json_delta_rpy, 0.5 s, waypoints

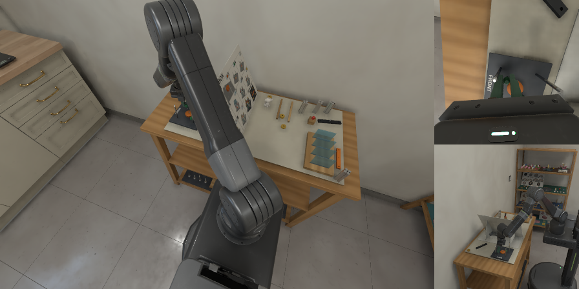R 510 432 63, 17 4 -99, 23 -97 0, 13. Base. Camera -101 28 728, 53 20 -82, 35 -94 0

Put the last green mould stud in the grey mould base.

{"arm": {"position": {"x": 0.1, "y": -0.1, "z": -3.9}, "rotation": {"roll": 0.1, "pitch": 0.0, "yaw": 0.0}, "grip": 0.00}}
